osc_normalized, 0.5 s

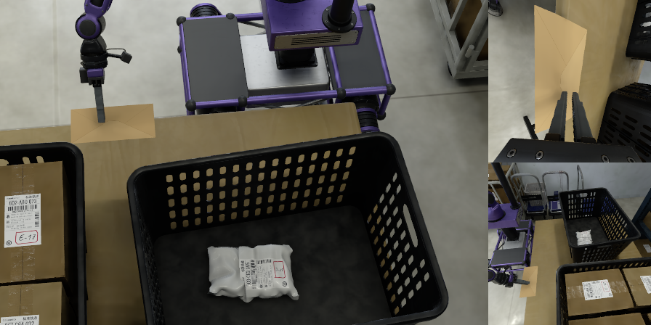R 538 256 30, 0 65 -76, 0 76 65, 9. Camera 395 1400 1868, -10 -46 -88, -99 13 5

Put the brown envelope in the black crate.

[-0.153, -0.306, -0.105, 0.482, -0.004, -0.006, -0.05]
